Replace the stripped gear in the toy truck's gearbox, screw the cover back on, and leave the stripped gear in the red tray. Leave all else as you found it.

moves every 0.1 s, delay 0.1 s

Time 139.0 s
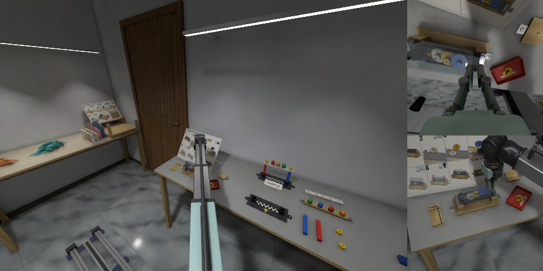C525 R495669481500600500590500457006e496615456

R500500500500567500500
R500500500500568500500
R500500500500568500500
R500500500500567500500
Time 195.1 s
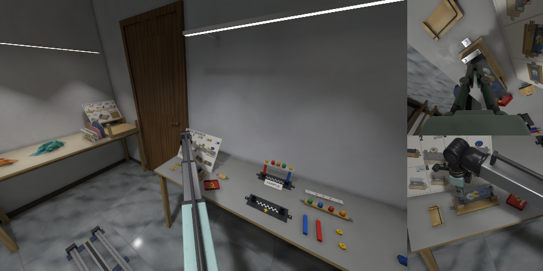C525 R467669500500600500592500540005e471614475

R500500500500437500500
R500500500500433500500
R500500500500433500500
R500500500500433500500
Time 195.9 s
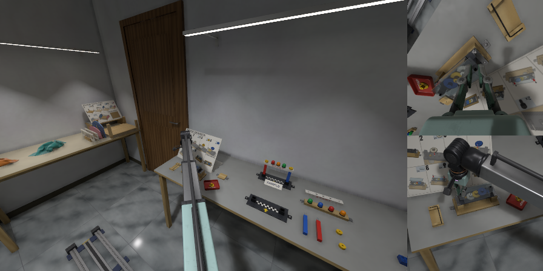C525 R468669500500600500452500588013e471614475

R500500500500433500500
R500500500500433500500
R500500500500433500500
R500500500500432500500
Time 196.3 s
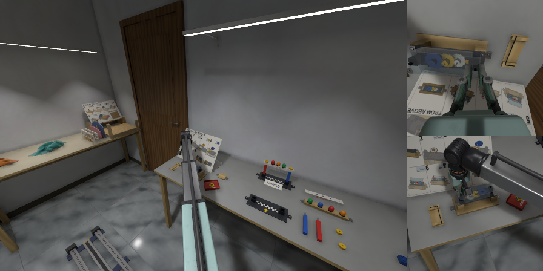C525 R468669500500600500403500524013e471614475

R500500500500432499500
R500500500500433499500
R500500500500433500500
R500500500499433500500
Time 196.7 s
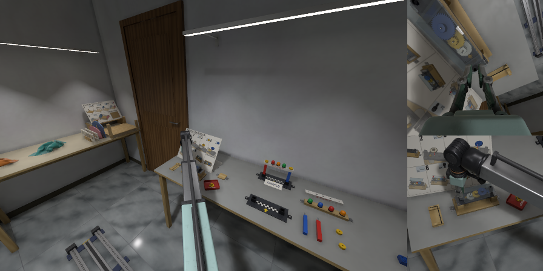C525 R467669500500600500412501453013e471614475

R500500500499432500500
R500500500500432500500
R500500500500432500500
R500500500500433500500
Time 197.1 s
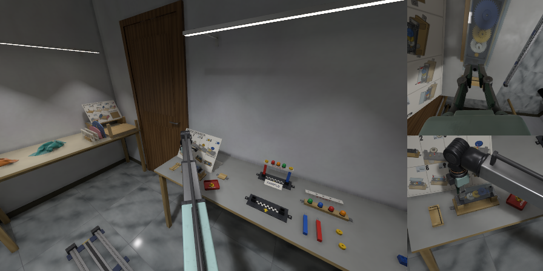C525 R468669500500600500475500403013e471614475

R500500500500433500500
R500500500500433500500
R500500500500432500500
R500500500500432500500
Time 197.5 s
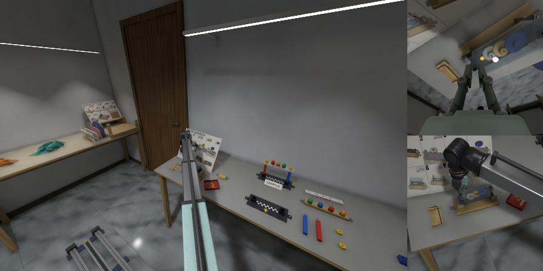C525 R468669500500600500563500422013e471614475

R500500500500432500500
R500500500500437500500
R500500500500456500500
R500500500500481500487
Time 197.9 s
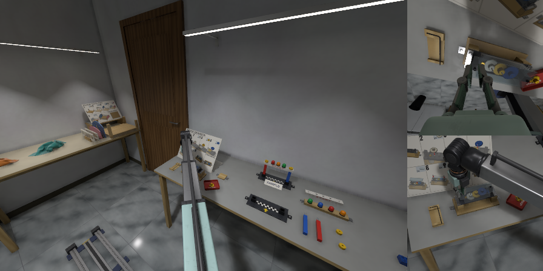C525 R468669500500600500598500480013e471614475

R500500500500516500500
R500500500500544500500
R500500500500561500500
R500500500500566500500
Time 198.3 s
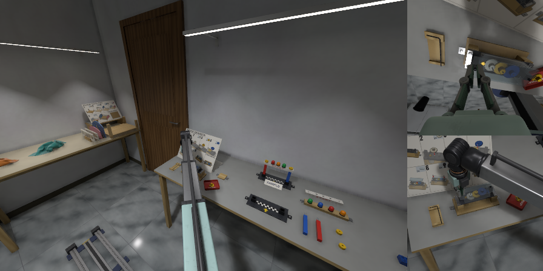C525 R467669500500600500591500459006e471614475

R500500500500567500500
R500500500500568500500
R501500500500568500500
R501500500500567500500
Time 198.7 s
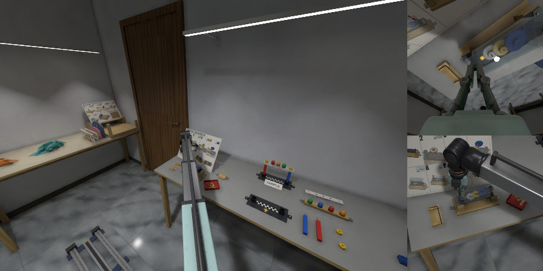C525 R467669500500600500532500405006e471614475

R501500500500567500500
R501500500500567500500
R501500499500568500500
R501500499500568500500
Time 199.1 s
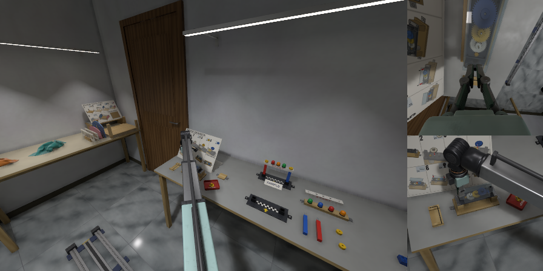C525 R467669500500600500452500412006e471614475

R501500499500568500500
R500500499500567500500
R500500499500567500500
R500500499500567500500
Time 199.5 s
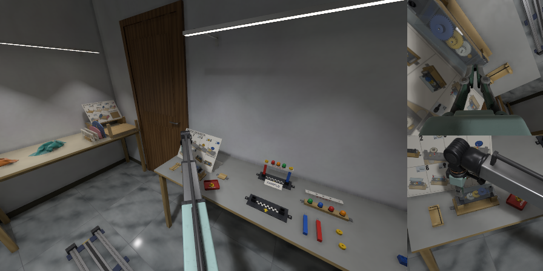C525 R467669500500600500403500476006e471614475

R500500499499568500500
R500500499499568500500
R500500499500568500500
R500500499500567500500
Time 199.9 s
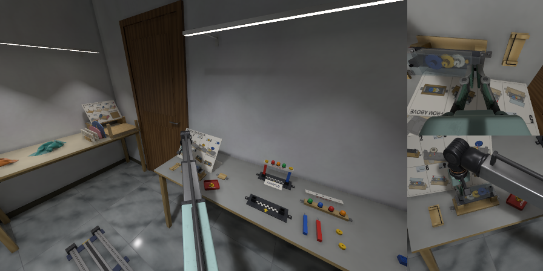C525 R467669500500600500417500556006e471614475

R500500499500567500500
R500500499500567500500
R500500499500568500500
R500500499500568500500
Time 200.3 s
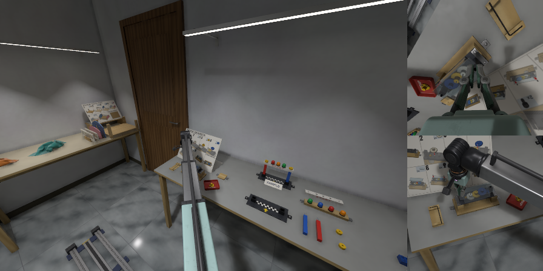C525 R468669500500600500484500599005e471615475

R500500500500568500500
R500500500500567500500
R500500500500567500500
R500500500500564500500
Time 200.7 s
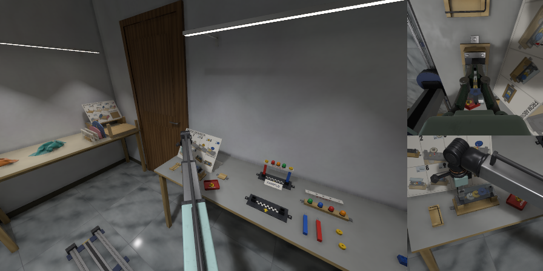C525 R468669500500600500570500571005e471615475

R500500500500545500500
hold
hold
hold
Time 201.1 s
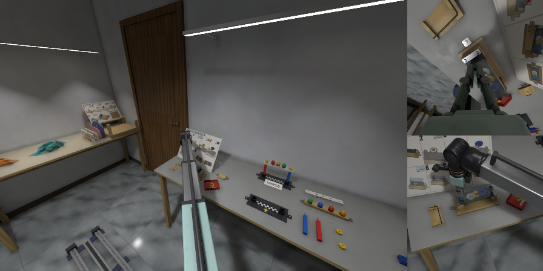C525 R468669500500600500592500539005e471615475

hold
R500500500500477500510
R500500500500454500507
R500500500500438500500
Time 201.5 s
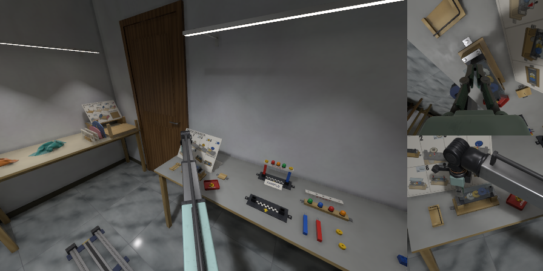C525 R468669500500600500581500559006e471614475

R500500500500434500500
R500500500500433500500
R500500500500432500500
R500500500500432500500
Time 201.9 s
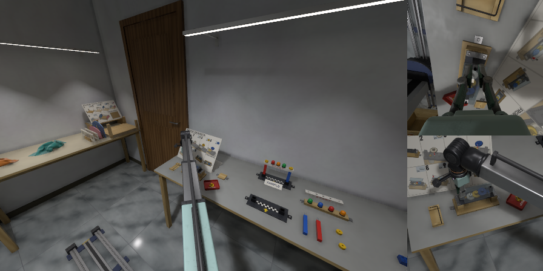C525 R468669500500600500522500597013e471614475

R500500500500432500500
R500500500500433500500
R500500500500433500500
R500500500500433500500
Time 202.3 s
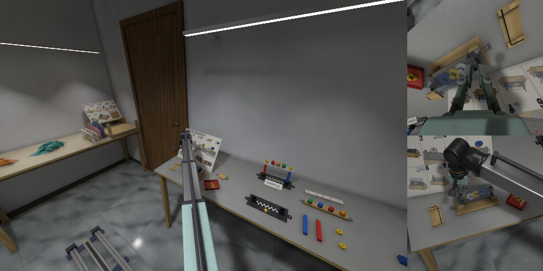C525 R468669500500600500435500576013e471614475

R500500500500432500500
R500500500500432500500
R500500500500433500500
R500500500500433500500
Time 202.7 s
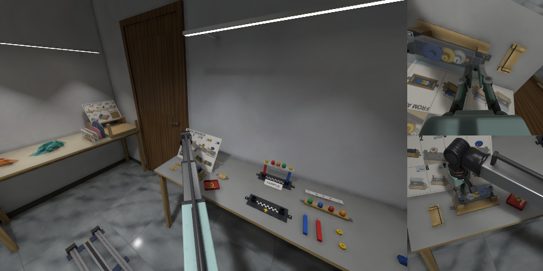C525 R468669500500600500401500513013e471614475

R500500500500433499500
R500500500500432499500
R500500500500432500500
R500500500499432500500
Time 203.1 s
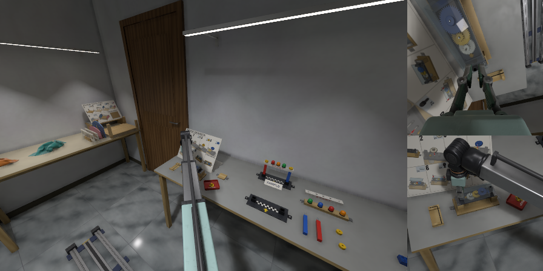C525 R467669500500600500430500428013e471614475

R500500500499433500500
R500500500500433500500
R500500500500433500500
R500500500500432500500
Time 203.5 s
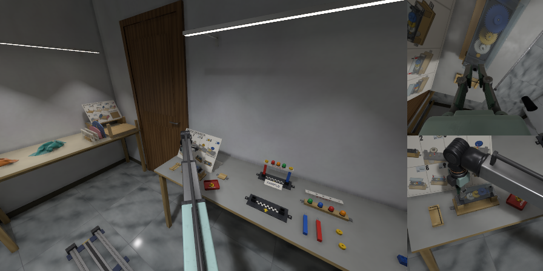C525 R468669500500600500505500400013e471614475

R500500500500432500500
R500500500500432500500
R500500500500433500500
R500500500500433500500
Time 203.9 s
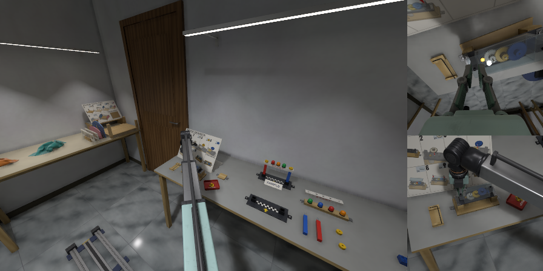C525 R468669500500600500571500429013e471614475

R500500500500437500500
R500500500500455500500
R500500500500481500487
R500500500500516500500
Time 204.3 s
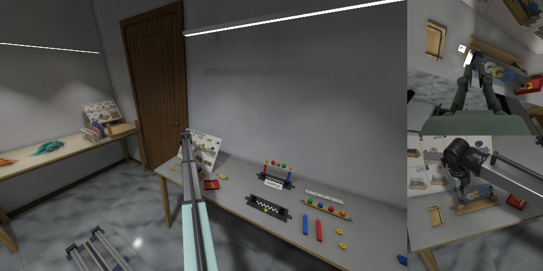C525 R468669500500600500599500489013e471614475

R500500500500544500500
R500500500500561500500
R500500500500567500500
R500500500500568500500
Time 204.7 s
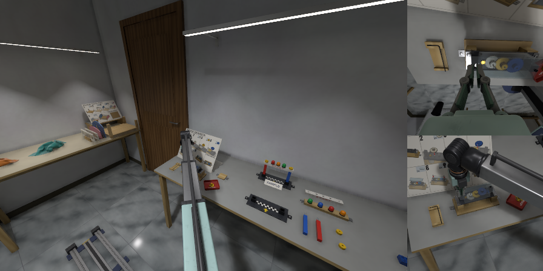C525 R467669500500600500581500442005e471614475

R501500500500569500500
R501500500500568500500
R501500500500568500500
R501500500500568500500
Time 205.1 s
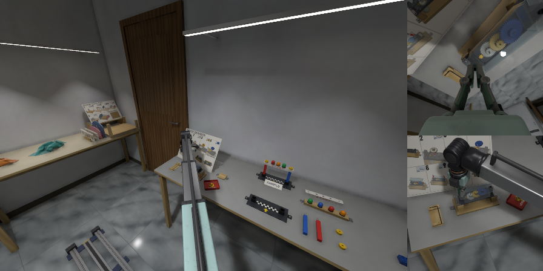C525 R467669500500600500501500400005e471614475

R500500500500568499500
R500500499500563499500
R501500499500559500500
R501500499500555500500
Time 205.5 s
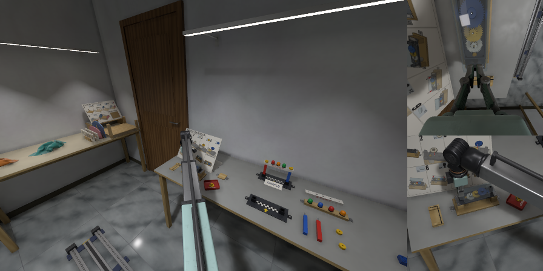C525 R467669500500600500430500429005e471614475

R501500499500554500500
R500500499500554500500
R500500499500554500500
R500500499500554500500
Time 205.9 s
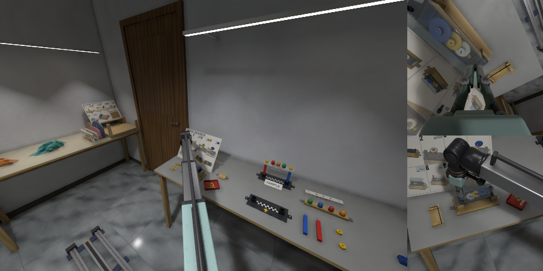C525 R467669500500600500401500488005e471614475

R500500499500553500500
R500500499500553500500
R500500499500553500500
R500500499500554500500
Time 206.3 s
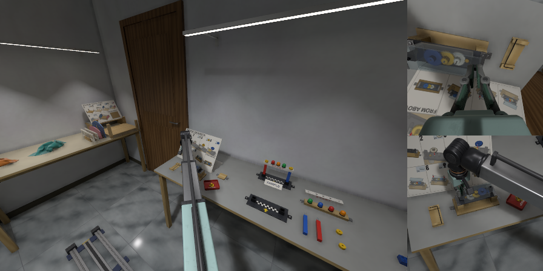C525 R467669500500600500410500544005e471614475

R500500499500554500500
R500500499500554500500
R500500499500553500500
R500500499500553501500
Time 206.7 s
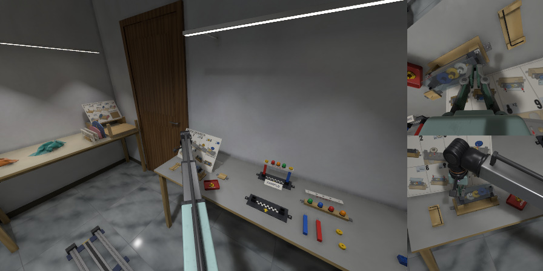C525 R468669500501600500463500593005e471614475

R500500499500554501500
R500500500500554500500
R500500500500552500500
R500500500500492500500
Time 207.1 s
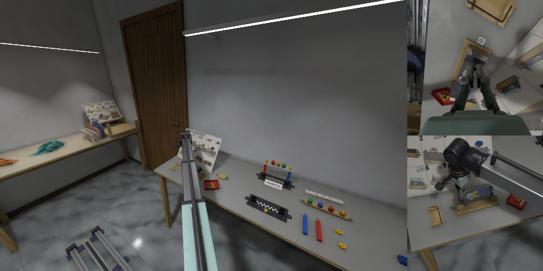C525 R468669500500600500520500598005e471615475

hold
hold
hold
hold
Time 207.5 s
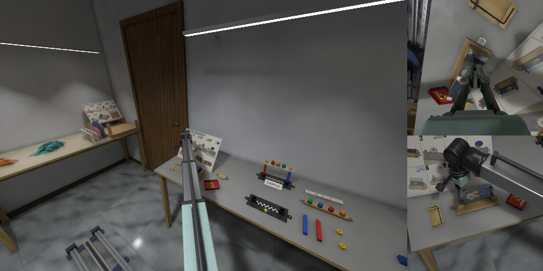C525 R468669500500600500505500600005e471614475

R500500500500500500510
R500500500500500500507
hold
hold
R500500500500499500500
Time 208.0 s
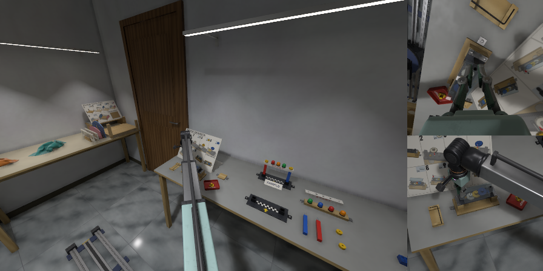C525 R468669500500600500505500600013e471614475

R500498500500493500500
R500496500500484500500
R500491500500468500500
R499488500500453500500
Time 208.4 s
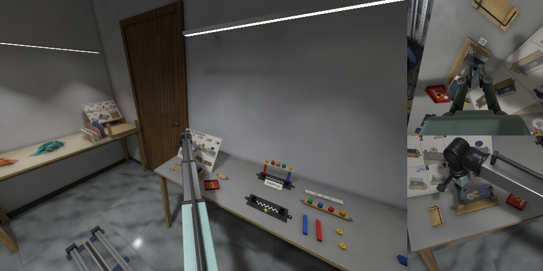C525 R468668500500600500497500600013e471614475

R497487502501442500500
R494488504502437501500
R488492508503436503500
R482495511505435504500
